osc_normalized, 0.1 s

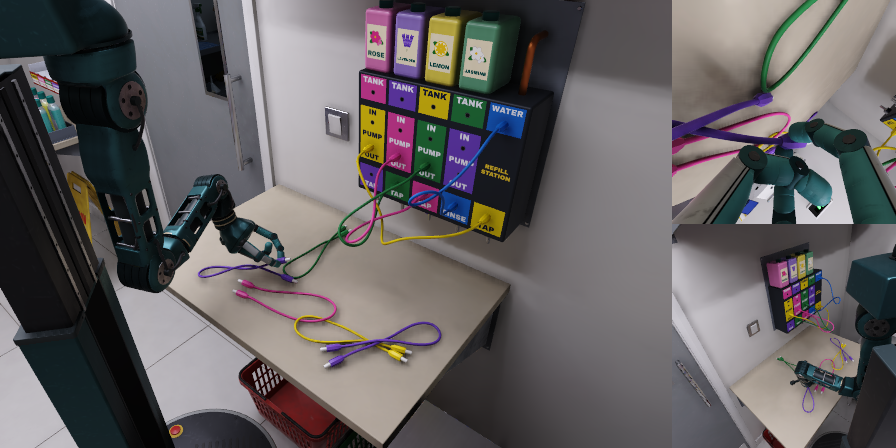R 324 135 967, 74 -38 -56, 51 -21 83, 23, tips 0 29 106, 12 7 151, -13 8 151. Base. Camera 338 -815 1713, 12 82 -56, 99 -16 -2

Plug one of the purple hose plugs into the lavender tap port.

[-0.041, 0.143, 0.090, -0.039, -0.143, 0.103, 0.89, 0.000, 0.000, 0.000, 0.000, 0.000, 0.000, 0.000, 0.000, 0.000, 0.000, 0.000, 0.000]
